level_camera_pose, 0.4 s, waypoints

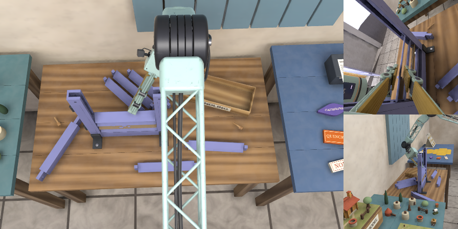R -150 1207 513, -48 60 -64, -3 71 70, 20. Camera 1428, 0 93 37, 100 0 0
R462802378452560436497571570020

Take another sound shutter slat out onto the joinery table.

R459804375452561437497571571000
